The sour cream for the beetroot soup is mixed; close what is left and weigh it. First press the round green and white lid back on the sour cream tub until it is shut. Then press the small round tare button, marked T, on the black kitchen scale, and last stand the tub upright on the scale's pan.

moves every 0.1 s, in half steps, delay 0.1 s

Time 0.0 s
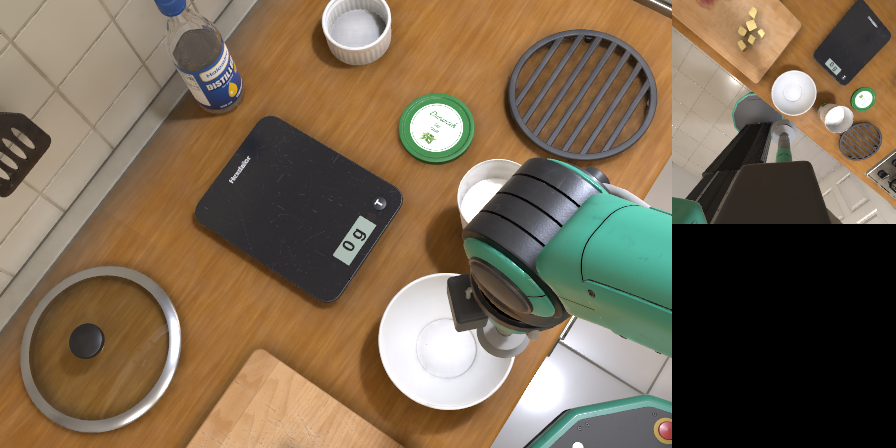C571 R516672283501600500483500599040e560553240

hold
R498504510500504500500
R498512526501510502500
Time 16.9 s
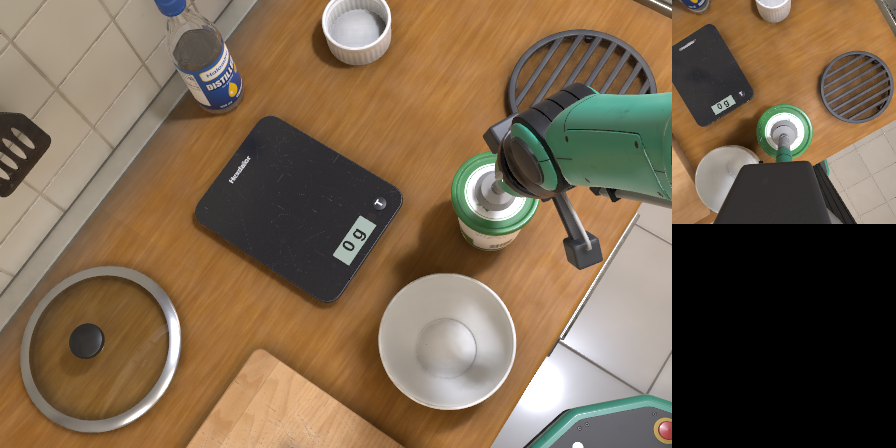C571 R519712328488597520587500549040e549581274

hold
hold
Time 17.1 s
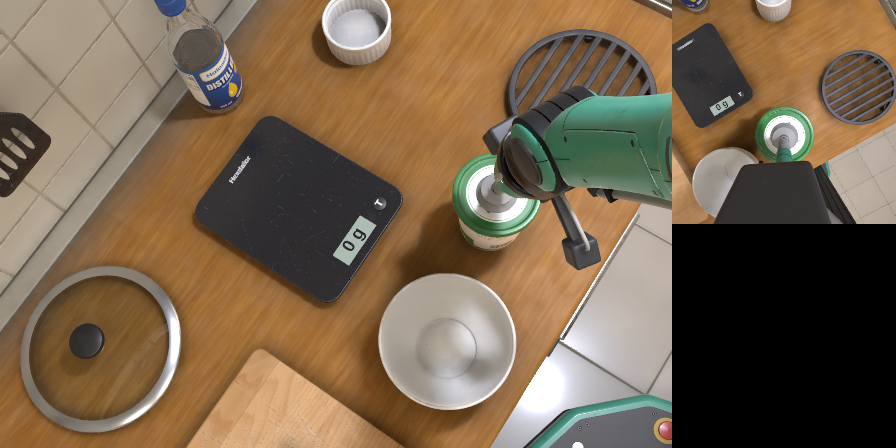C571 R519713329488597520587501549000e549581275

R501490497
R496474502
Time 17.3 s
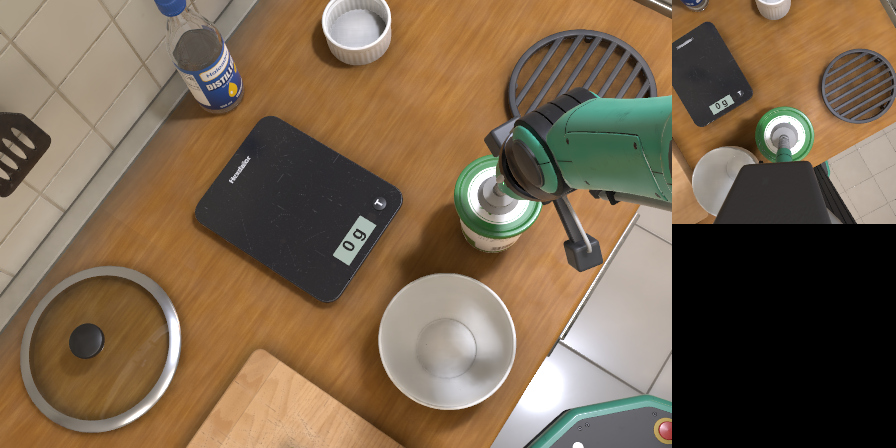C571 R520713327488597519587501549000e549581275

R484452508502498499500
R472442507502496499500
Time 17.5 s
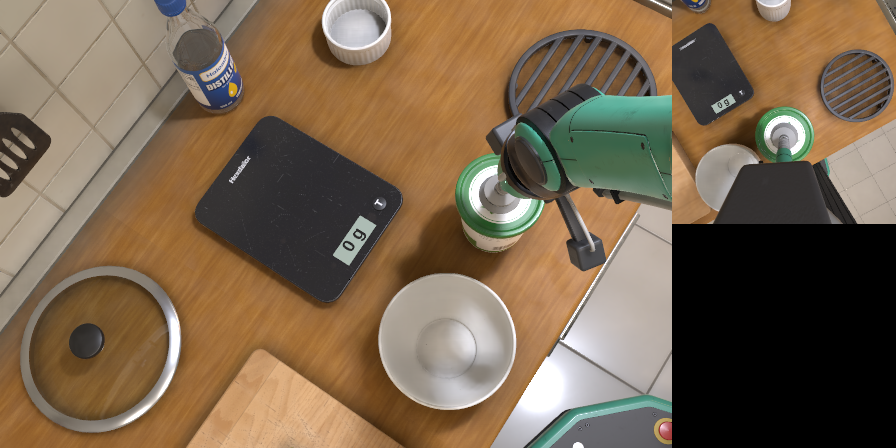C571 R519708328489597519587500549000e550579273

R445446510503492501500
R420460514501488502500
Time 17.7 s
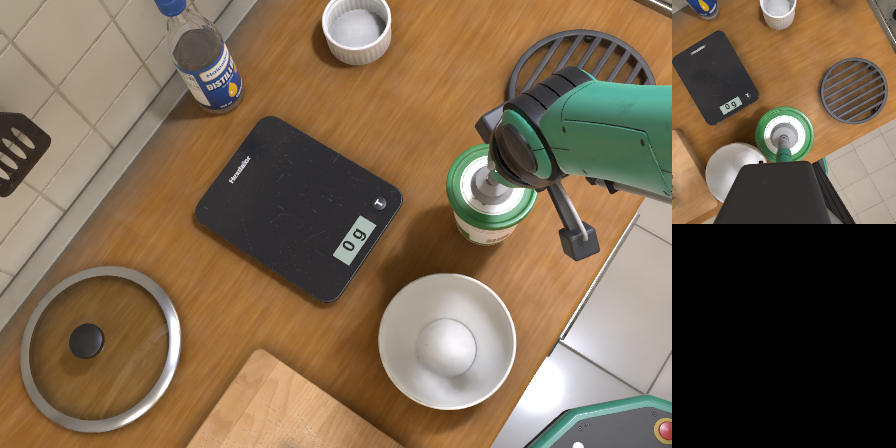C571 R514702329488597520586500551000e549576270

R403480516501486502500
R397494519501484502500
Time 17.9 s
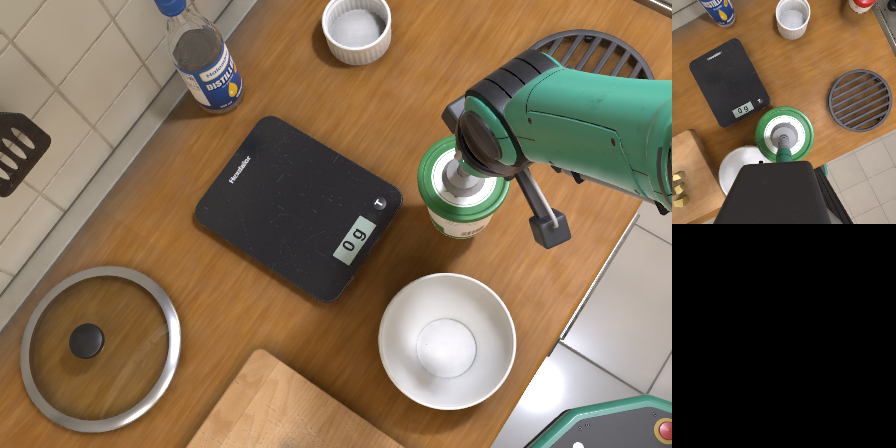C571 R507700330488597519584500555000e547577270

R399500518501484502500
R399498518501484502500
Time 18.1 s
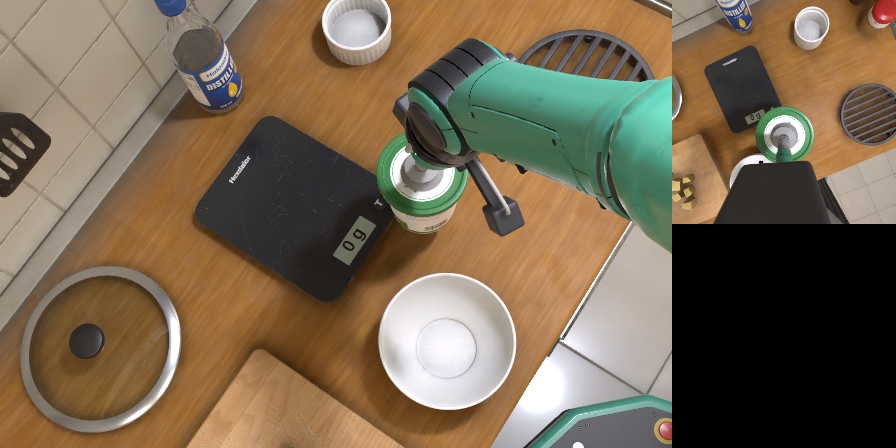C571 R494700332487598518580500560000e540583272

R396498517504484503500
R398500516504486503500
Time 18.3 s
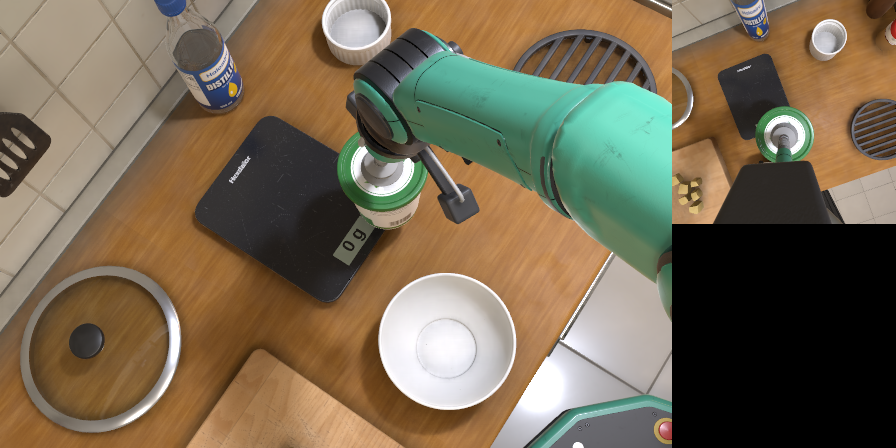C571 R486700333486598517577500564000e538585272

R398500516501486502500
R401502517501486502500
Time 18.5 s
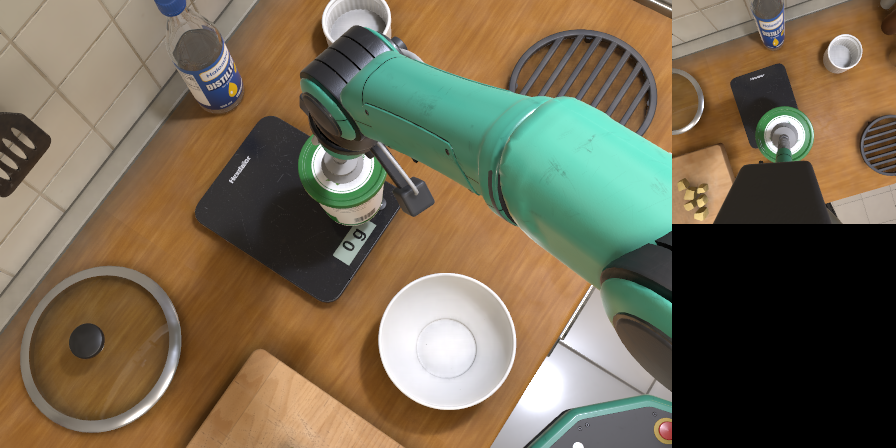C571 R473700335485598516573500569000e530595273

R410512517502490504500
R424520514502494504500
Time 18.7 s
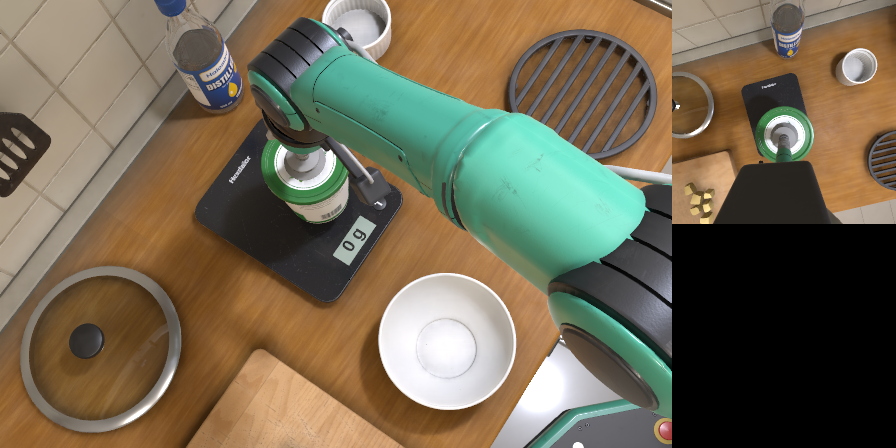C571 R464701337484598515570500571000e526604274

R449528510
R472532507
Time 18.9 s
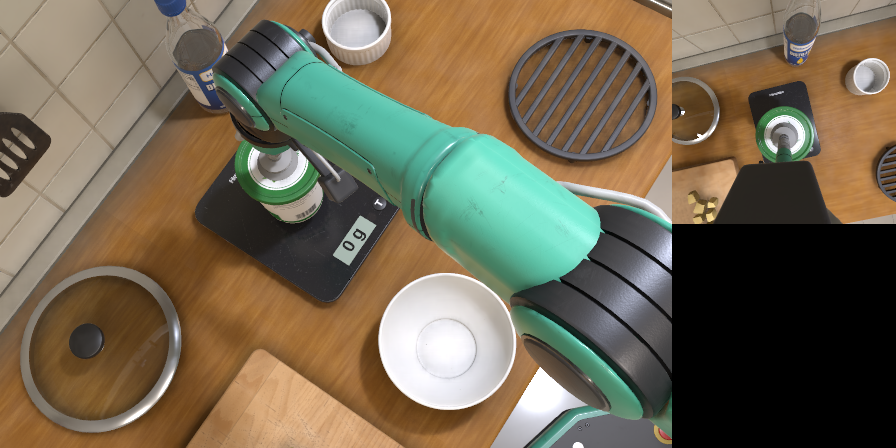C571 R459703337484598515569500572000e524609275

R488526506
R494514505
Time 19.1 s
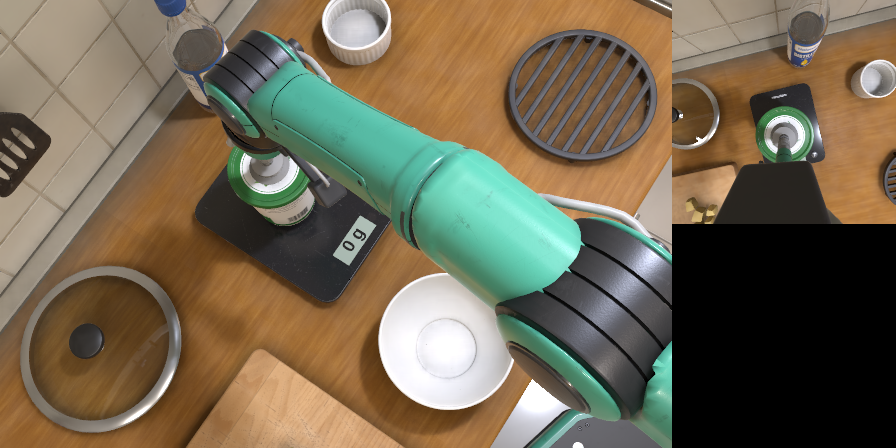C571 R457707338484597515569500572000e523616275

hold
R497500504503500501500
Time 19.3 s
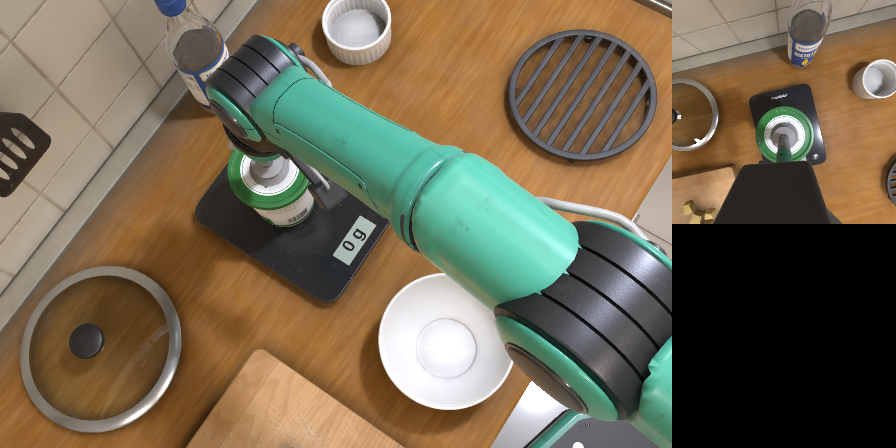C571 R457708338483597515569500572000e523617275

hold
hold
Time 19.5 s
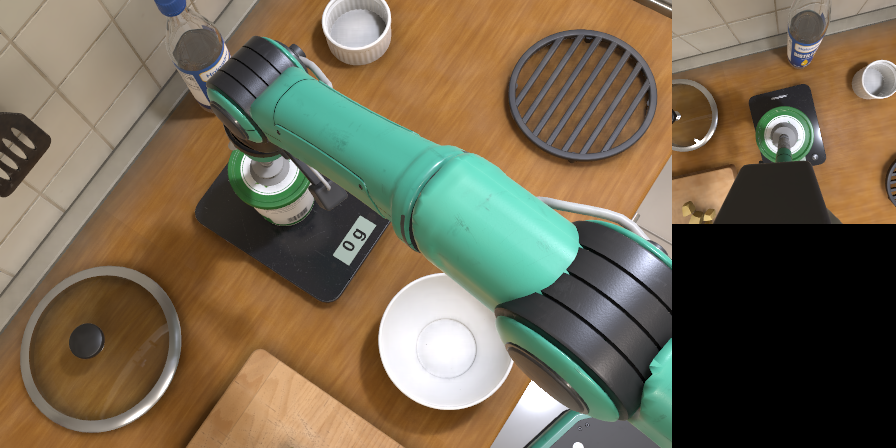C571 R457708338483597516569500572000e523616275

hold
hold
R496502505
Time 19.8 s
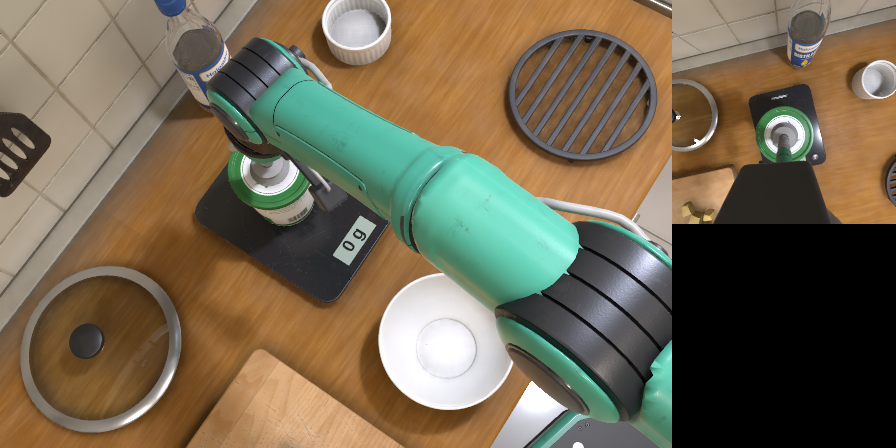C571 R457708338483597516569500572000e523616275

R494502505
R494502505
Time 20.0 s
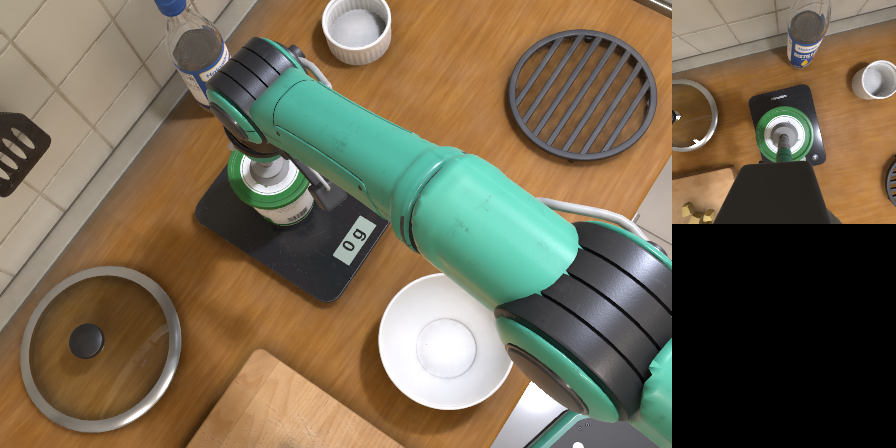C571 R457708338484597516569500572000e523617275

R496500505501500502500
hold
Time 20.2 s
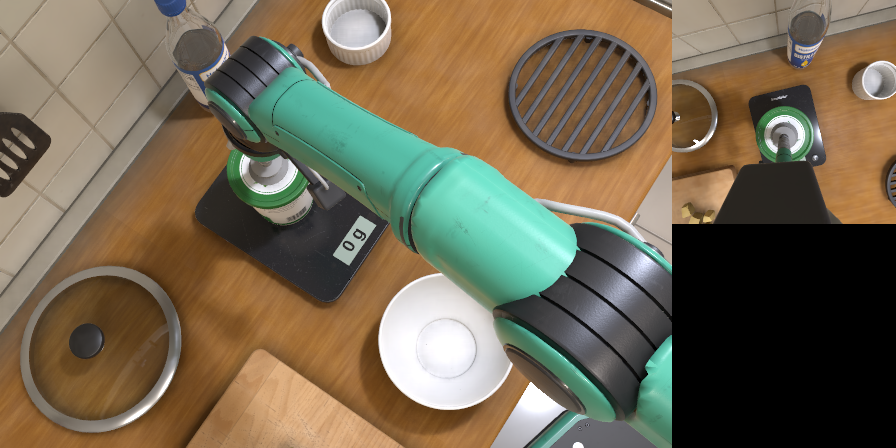C571 R457708338483597516569500572000e523618275

R497500504
hold
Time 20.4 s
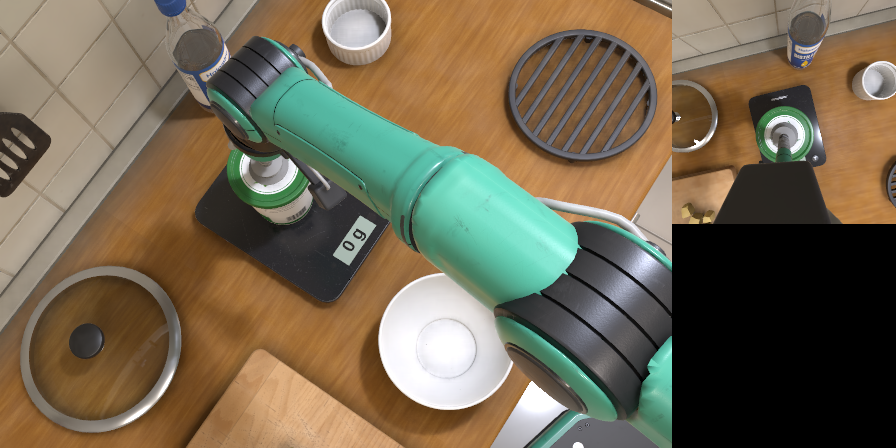C571 R457708338483597516569500572000e523617275

hold
hold
R496502502
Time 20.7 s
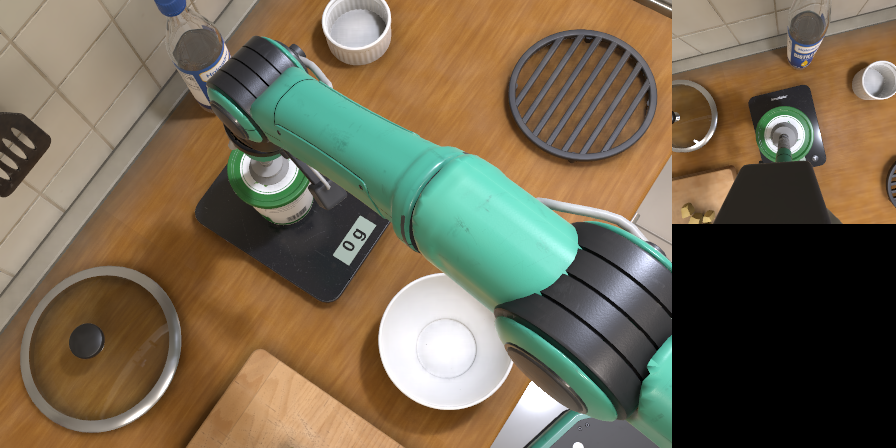C571 R457708338483597516569500572000e523618275

R496504502
hold
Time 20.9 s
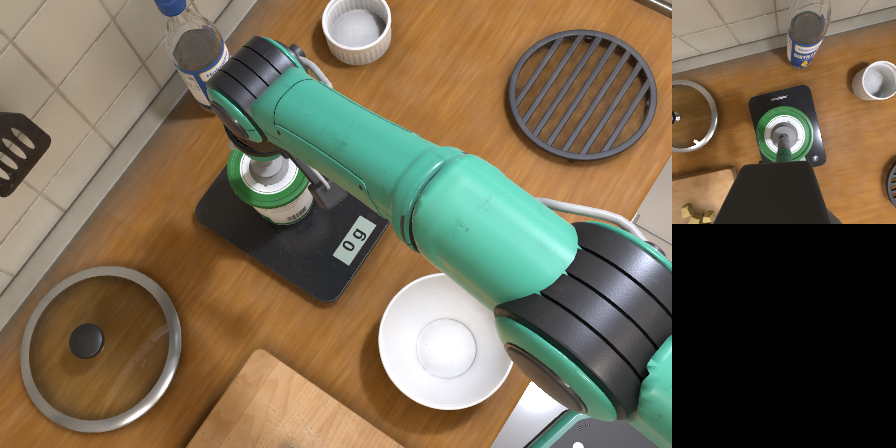C571 R457708338483597516569500572000e523618275

hold
R496506502500500500530
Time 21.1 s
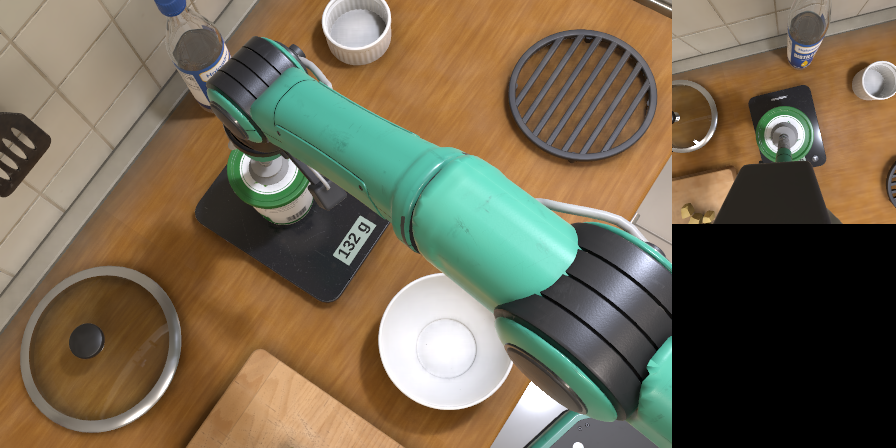C571 R457708338483597516569500572000e523618275

hold
hold
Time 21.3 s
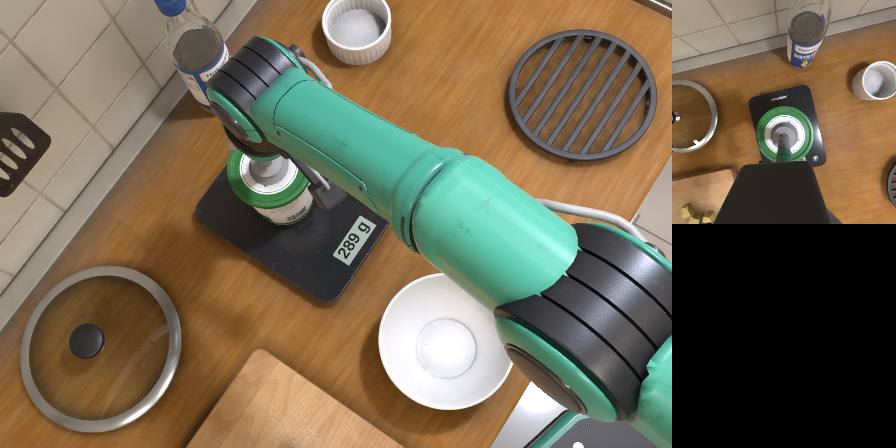C571 R457708338483597516569500572000e522618275

hold
hold
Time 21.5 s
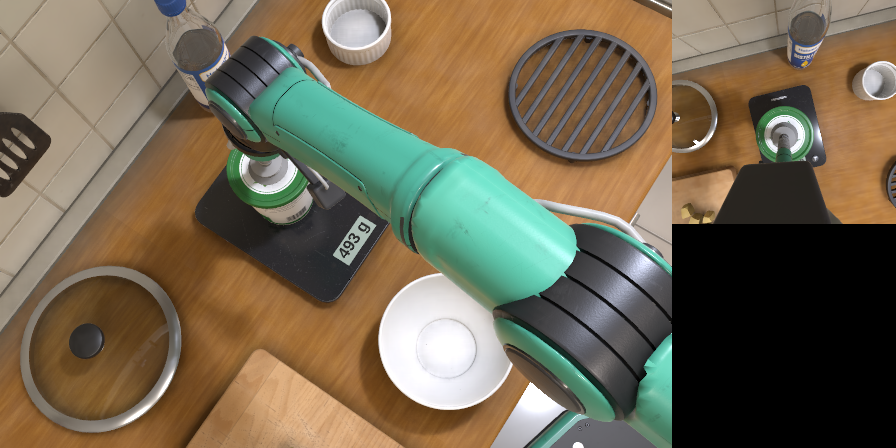C571 R456708339483597516569500572040e522618275

hold
R504494498
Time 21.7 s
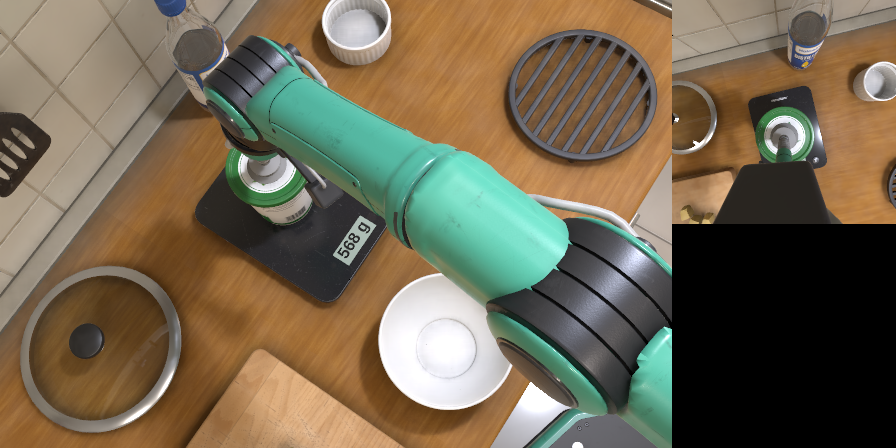C571 R456709339483597516569500572040e523618275

R504486495
R508472494
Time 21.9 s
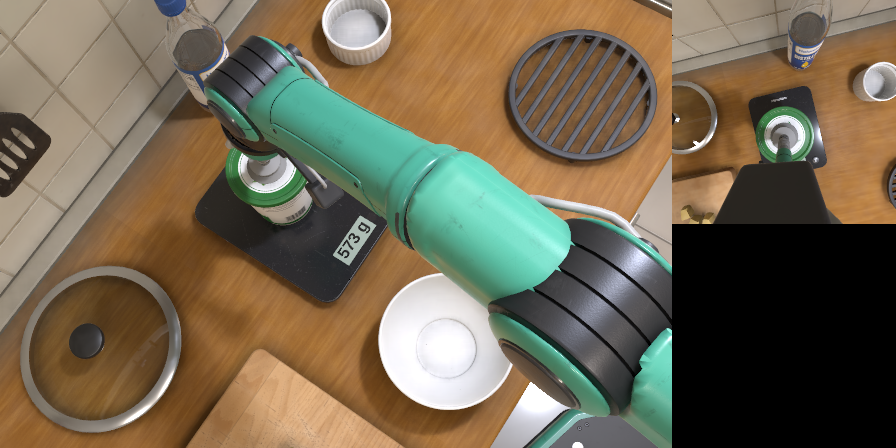C571 R456708339483597516569500572040e523616275

R513452486
R521432480
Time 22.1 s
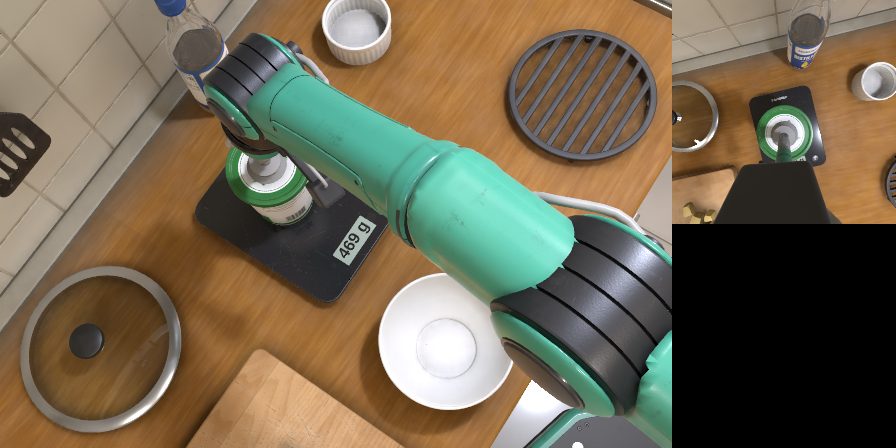C571 R457706338483597516569500572040e523614275

R528416472
R535418468
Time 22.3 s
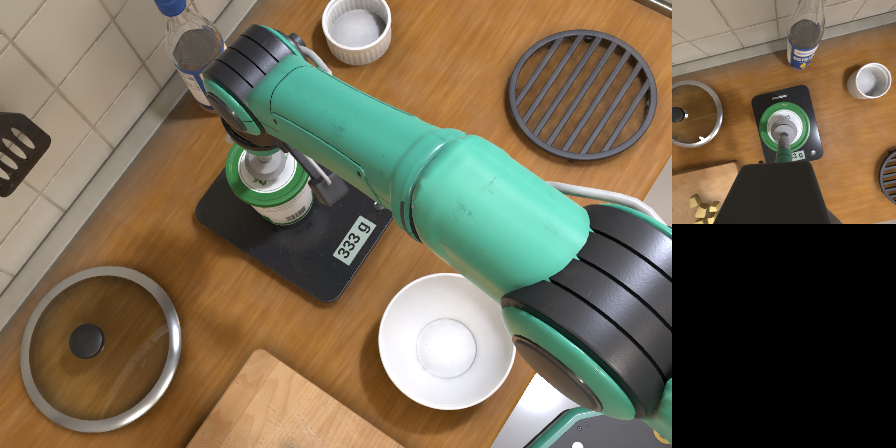C571 R459698336483597516569500572040e526600272

R535426468
R529444474
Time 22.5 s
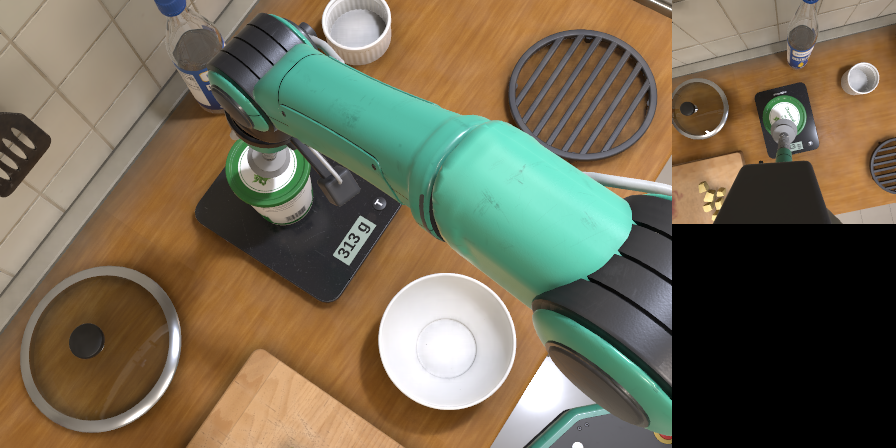C571 R463689332482597517569500572040e529591269

R521458480
R513476486
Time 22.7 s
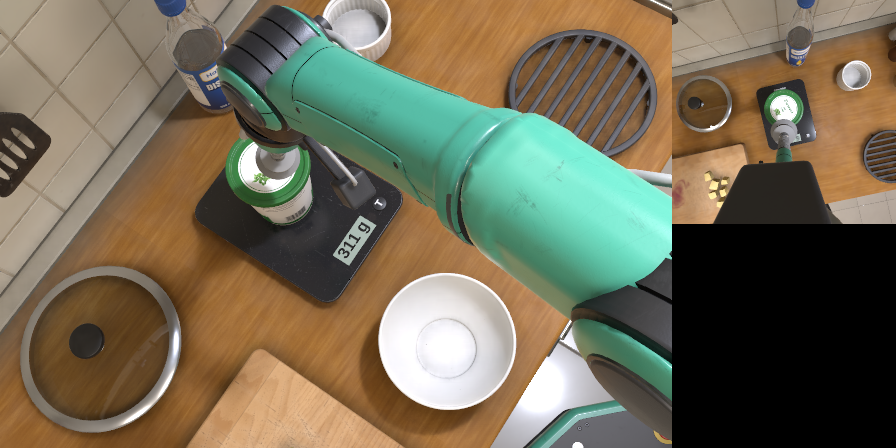C571 R465684330482597517569500572040e531586267

R506488495
hold
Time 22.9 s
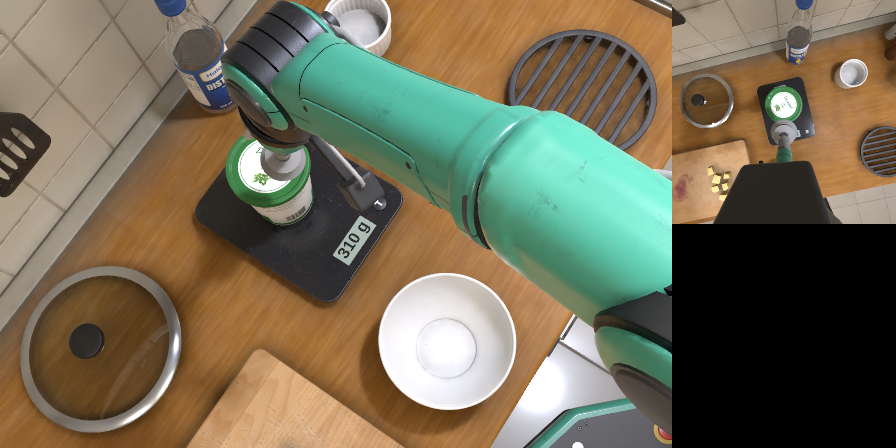C571 R466682329483597517569500572040e532585267

hold
hold
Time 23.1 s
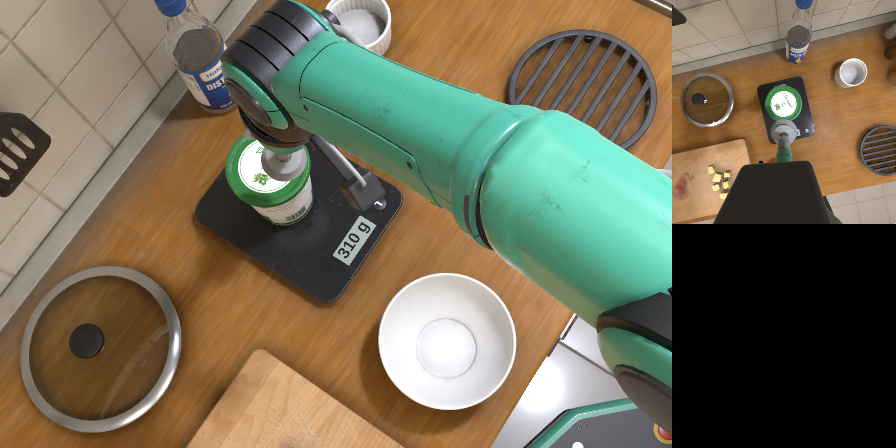C571 R466682329483597516569500572040e532585267

hold
R503496496
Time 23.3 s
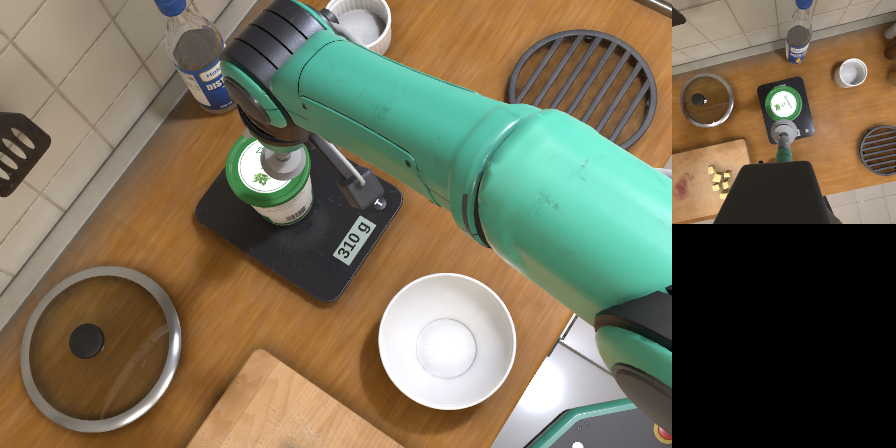C571 R466682329483597516569500572040e531585267

R506494495
hold
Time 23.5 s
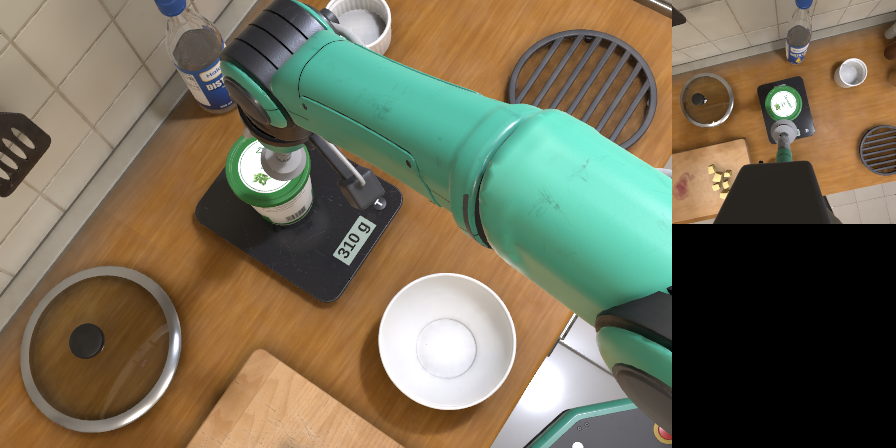C571 R467682329483597516569500572040e532584266

hold
hold
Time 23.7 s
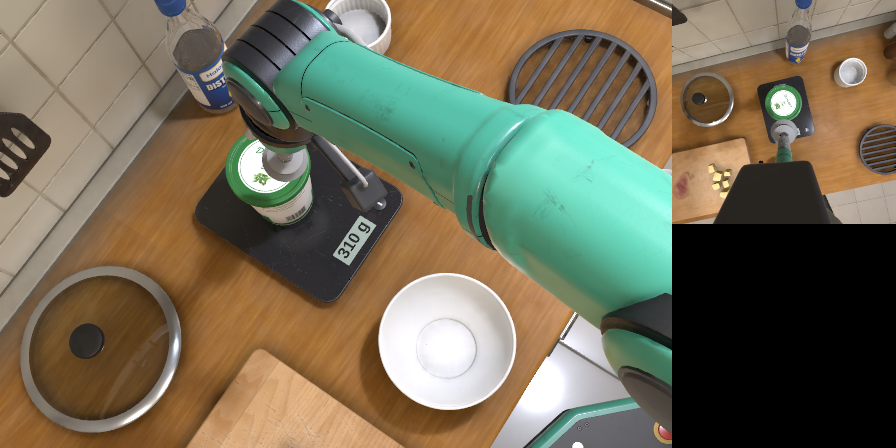C571 R467681329483597516569500572040e532584266

hold
hold
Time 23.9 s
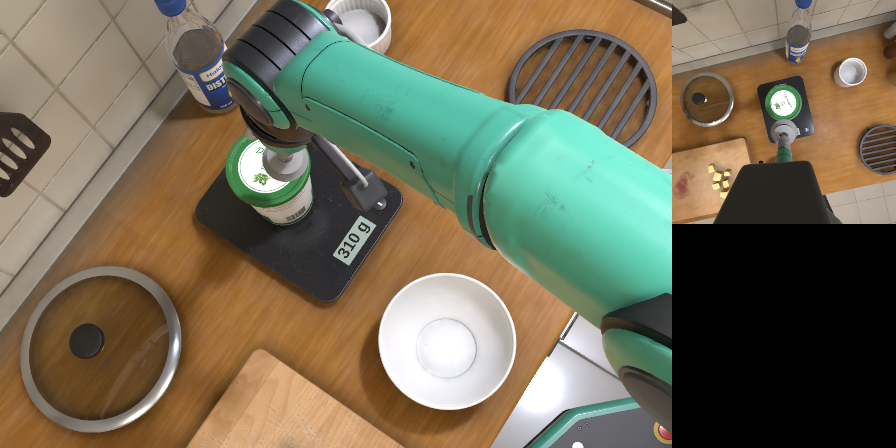C571 R467681329483597516569500572040e532584266

hold
hold
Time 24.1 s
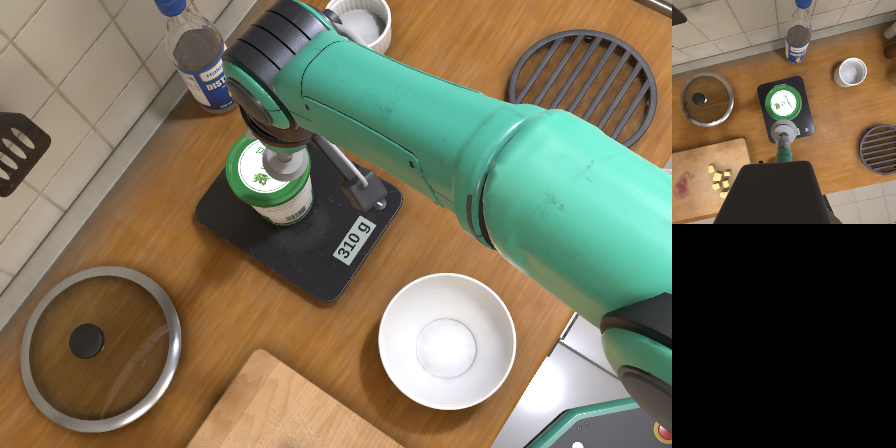C571 R467681329483597516569500572040e532584266

hold
hold
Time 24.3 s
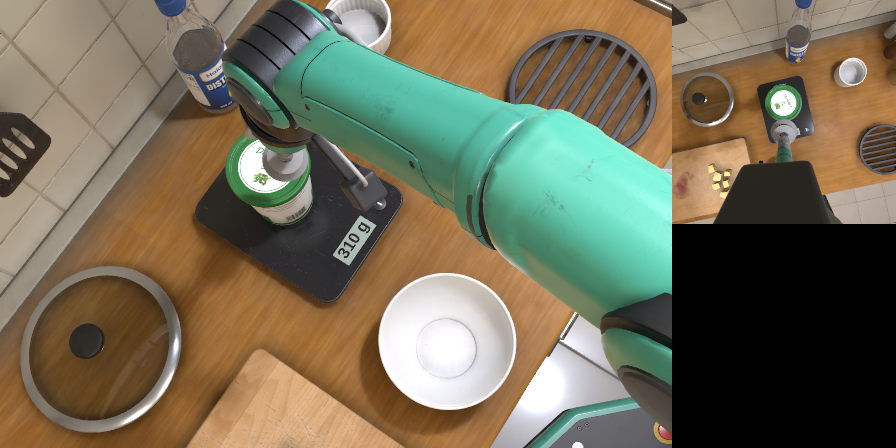C571 R467681329483597516569500572040e532584266

done
